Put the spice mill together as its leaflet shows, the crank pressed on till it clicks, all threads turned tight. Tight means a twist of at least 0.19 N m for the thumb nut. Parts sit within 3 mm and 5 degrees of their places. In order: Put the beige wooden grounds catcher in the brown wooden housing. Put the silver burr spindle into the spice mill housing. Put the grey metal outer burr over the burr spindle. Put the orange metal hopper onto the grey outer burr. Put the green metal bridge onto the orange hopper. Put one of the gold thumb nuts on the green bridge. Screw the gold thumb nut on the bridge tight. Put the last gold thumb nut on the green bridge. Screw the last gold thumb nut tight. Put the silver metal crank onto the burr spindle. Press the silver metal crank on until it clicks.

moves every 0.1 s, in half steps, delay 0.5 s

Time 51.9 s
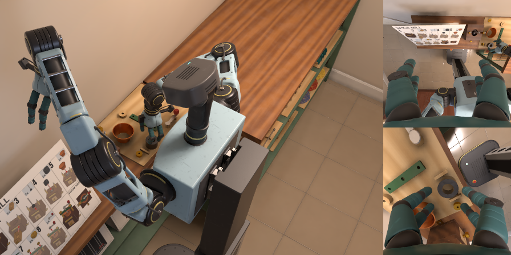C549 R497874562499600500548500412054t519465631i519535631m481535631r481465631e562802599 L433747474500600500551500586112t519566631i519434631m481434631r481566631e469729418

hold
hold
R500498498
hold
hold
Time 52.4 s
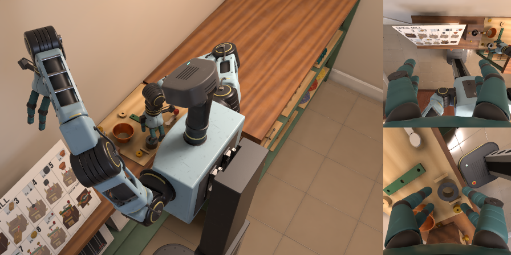C549 R497875562500600500548500412054t519465631i519535631m481535631r481465631e562802599 L433747474500600500551500586112t519566631i519434631m481434631r481566631e469729418

R501520496
R503538495
R503546495
R501538496
R501524498
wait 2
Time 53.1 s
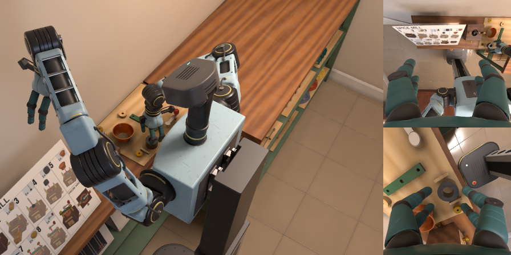C549 R497878562500600500548500412054t519465631i519535631m481535631r481465631e561803599 L433747474500600500551500586112t519566631i519434631m481434631r481566631e469729418

Rt500506500i500494500m500494500r500506500
Rt500512500i500488500m500488500r500512500
Rt500512500i500488500r500512500
Rt500502500i500498500m500498500r500502500
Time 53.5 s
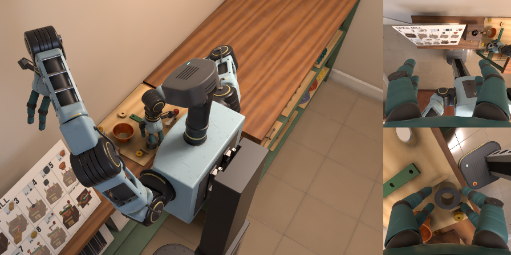C549 R497883562500600500548500412054t519465631i519535631m481535631r481465631e560805598 L433747474500600500551500586112t519566631i519434631m481434631r481566631e469729418

Rt500505499i500491498m500492498r500508498
Rt500510497i500483495m500485496r500515495
hold
Rt500511497i500481494m500485496r500515495
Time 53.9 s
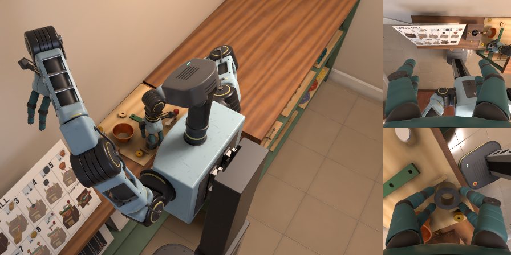C549 R497883562500600500548500412037t519474631i519527631m481527631r481474631e560805598 L433747474500600500551500586112t519566631i519434631m481434631r481566631e469729418

Rt499512496i500480493m500485495r500516494
hold
hold
R501476498
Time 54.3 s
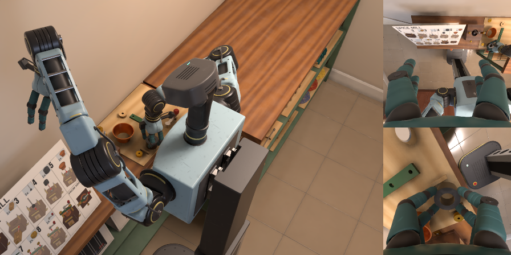C549 R497883562500600500548500412033t519476630i519525631m481522630r481478630e560805598 L433747474500600500551500586112t519566631i519434631m481434631r481566631e469729418

R501452498
R501416498
R502390500i500479493m500483494r500517494
R501372498t500514496i500476492m500481493r500520493
R499366496t500516495i500474490m500478491r500522491e503456505
R487368489t500517494i500472488m500477490r500524490e479456505
R469372481i500472489
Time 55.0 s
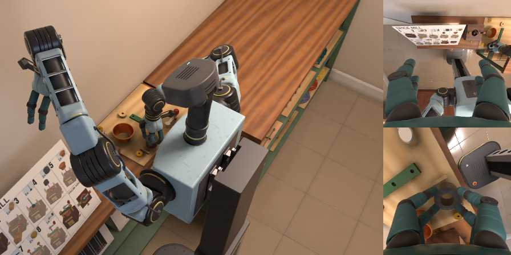C549 R497880562500600500548500413033t519476630i519525631m481522630r481478630e561804598 L433747474500600500551500586112t519566631i519434631m481434631r481566631e469729418

R442390465m500477491
R418410452
R401436440
R391456432
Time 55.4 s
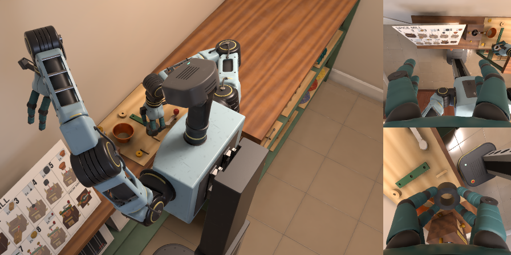C549 R497860562499600500548501412033t519476630i519525631m481522630r481478630e563798599 L433747474500600500551500586112t519566631i519434631m481434631r481566631e469729418

R386468429
R386472429498500500500e372482449
R386476429e382480440
R388484431
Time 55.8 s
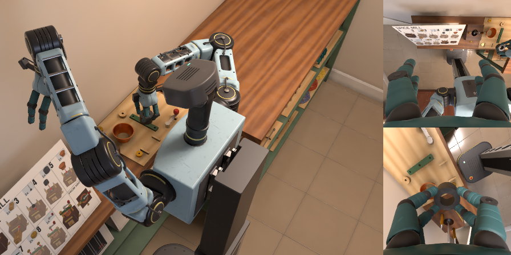C549 R486839556500600500548500412032t520477630i519525631m481522630r481478630e545791599 L433747474500600500551500586112t519566631i519434631m481434631r481566631e469730418

R396510437500498502500
R411542448
R444574466
R473592484
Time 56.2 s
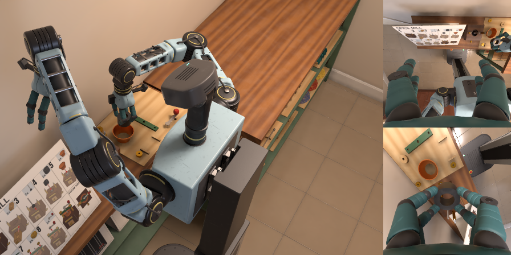C549 R469834546501600500548500412032t520477630i519525631m481522630r481478630e527789593 L433747474500600500551500586112t519566631i519434631m481434631r481566631e469730418

R495596497
R505590503e502536501
R505576503
R504562501
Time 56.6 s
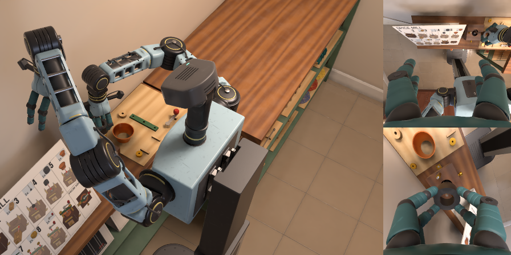C549 R448836534502600500549499413032t520477630i519525631m481522630r481478630e507790579 L432747474500600500551500586112t519566631i519434631m481434631r481566631e469729418

R502540500
R502524500
R502510501
hold
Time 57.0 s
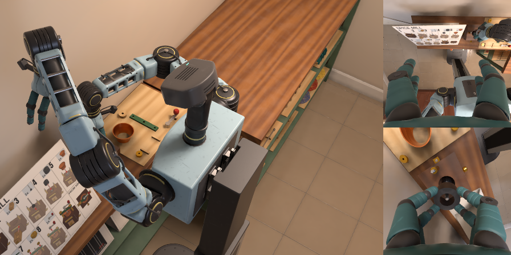C549 R447852533501600500549499413032t520477630i519525631m481522630r481478630e507797579 L433747474500600500551500586112t519566631i519434631m481434631r481566631e469730418

hold
hold
Rt498515495i501472488m501477490r501524490
Ri501472488m501477490r501524490
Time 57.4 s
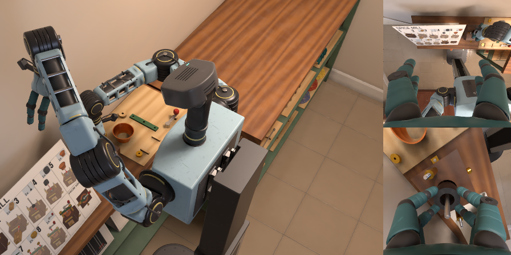C549 R446860533501600500549500413032t520477630i519525631m481522630r481478630e507799579 L432747474500600500551500586112t519566631i519434631m481434631r481566631e469730418

Ri501472488m501477490r501524490
Ri501473488m501477490r501524490
Ri501473488m501477490r501524490
R504498499i501473489m501477491r501524491
R504498501i501473489m501477491r501524490
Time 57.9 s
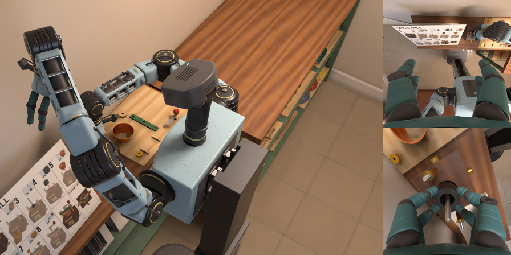C549 R446860533501600500549500413032t520477630i519524631m481522630r481478630e507799579 L433747474500600500551500586112t519566631i519434631m481434631r481566631e469730418

Ri501473489m501477491r501524490
Ri501473489m501477491r501524490
Ri501473489m501477491r501524490
Ri501473489m501477491r501524490
Ri501473488m501477490r501524490
R504498499i501473488m501477490r501524490
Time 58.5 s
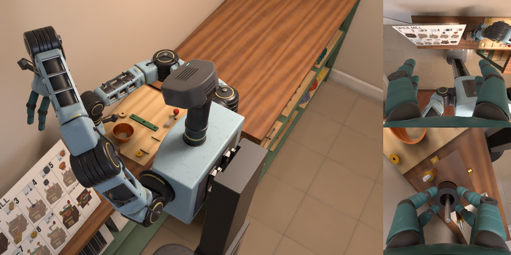C549 R447860533501600500549500413032t519476630i519524630m481522630r481478630e507799579 L433747474500600500551500586112t519566631i519434631m481434631r481566631e469730418

R503502497501500504500i501473488m501477490r501524490
R503506497i501473489m501477491r501524490
R503508497i501473489m501477491r501524490
R504510499i501473489m501477491r501524490
R504510499i501473488m501477490r501524490
R504508499i501473488m502477490r502524490
Ri502473489m502477491r502524491
Ri502473489m502477491r502524491
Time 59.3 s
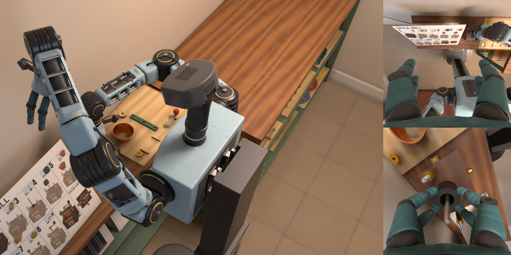C549 R447861533499600500549501413032t519476630i519524630m481522630r481478630e507800579 L433747474500600500551500586112t519566631i519434631m481434631r481566631e469730418

Ri502473488m502477490r502524490
Ri502473488m502477490r502524490
Ri502473489m502477491r502524490
R502502501i502473489m502477491r502524490
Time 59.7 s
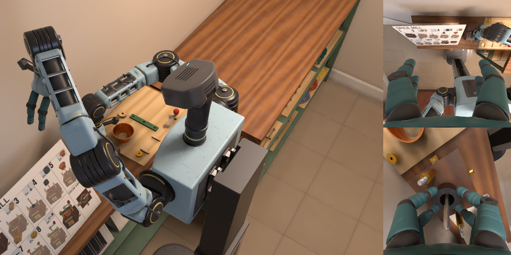C549 R447863533499600500549501413032t519476630i519524630m481522630r481478630e508801579 L433747474500600500551500586112t519566631i519434631m481434631r481566631e469730418

R502510501i502473489m502477491r502524490
R502516500i502473488m502477490r502524490
R502516500i502473488m502477490r502524490
R502510500i502473488m502477490r502524490
Ri502473489m502477491r502524490
R504502499t499508498i501486496m501488496r501513496
R504500499t500501500i500501500m500500499r500501500
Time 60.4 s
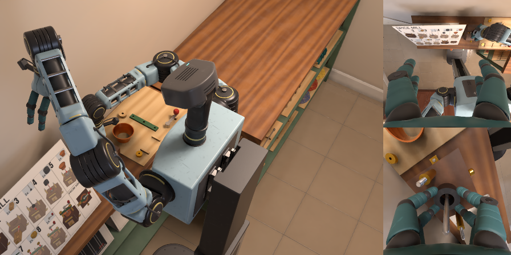C549 R447864533499600500549501413032t519476630i519524630m481522630r481478630e508802579 L433747474500600500551500586112t519566631i519434631m481434631r481566631e469730418

Rt500498500i500502500m500502500r500498500
R502498500t500496500i500504500m500504500r500496500
Rt500493500i500507500m500508500r500491500
Rt499492501i500508501m500510501r500491500
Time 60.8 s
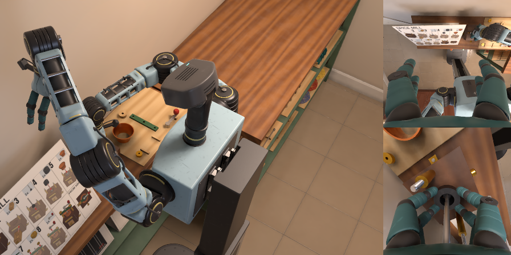C549 R447867533499600500549501413032t519476630i519524630m481522630r481478630e508802579 L433747474500600500551500586112t519566631i519434631m481434631r481566631e469730418

Rt499495501i500506501m500508501
Rt499498501i500503501m500504501
Rr500499500
Rt500501500
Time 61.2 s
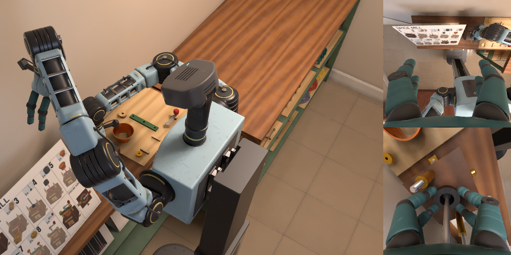C549 R447867533499600500549501413038t519472630i519527630m481525630r481474631e508802579 L433747474500600500551500586112t519566631i519434631m481434631r481566631e469730418

hold
hold
R504482501
R508468506t500494500i500507500m500506500r500494501
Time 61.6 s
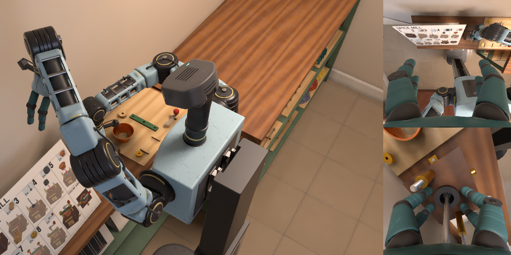C549 R447866533499600500549501413050t518467631i519533631m481533631r481467631e508802579 L433747474500600500551500586112t519566631i519434631m481434631r481566631e469730418

R523464534500494500500t500482500i500518500m500518500r500482501
R538472563500488500500t500479500i500521500m500521500r500479500
R555486590500482500500m500517500e570488557
R562496602500480500500e583486560
R565504607500478498500
R565510607500478498500
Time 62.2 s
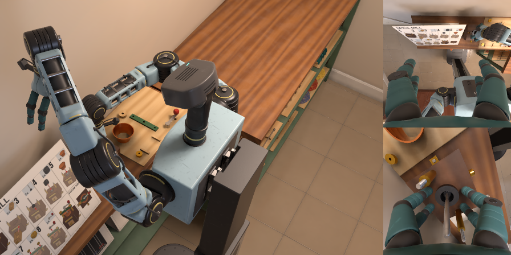C549 R448862534499600500550501413061t518461631i519538632m481538631r481462631e509801581 L432747474500600500551500586112t519566631i519434631m481434631r481566631e469730418

R562522602501480498500r500499500
R556538593501482498500
R541550566501486498500
R526554539
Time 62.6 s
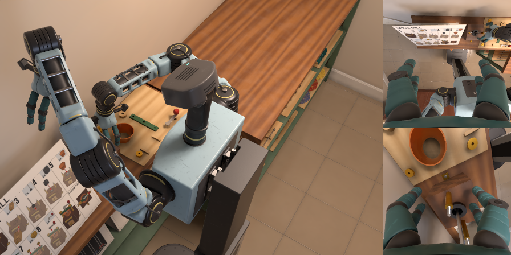C549 R457861551499600500559501419092t518446631i519554632m481554631r481446631e523799591 L433747474500600500551500586112t519566631i519434631m481434631r481566631e469730418

R512540516
hold
hold
hold
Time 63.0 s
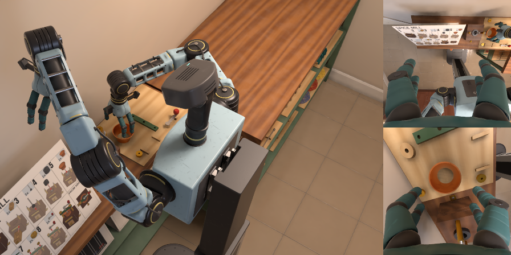C549 R467867567500600500568500427093t518445631i519555631m481554631r481445631e537800597 L433747474500600500551500586112t519566631i519434631m481434631r481566631e469730418

hold
hold
R500500500
R500508498
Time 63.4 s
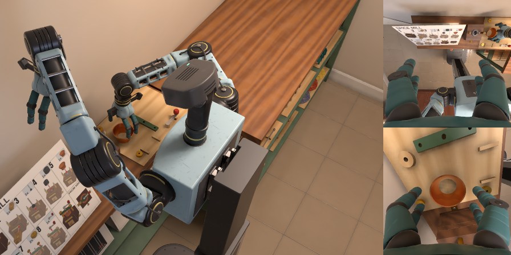C549 R468872569500600500569500428093t518445631i519555631m481554631r481445631e538802597 L433747474500600500551500586112t519566631i519434631m481434631r481566631e469730418

R501522496
R503534495
R503542495
R501540498
R501534498
R501522498e493500498
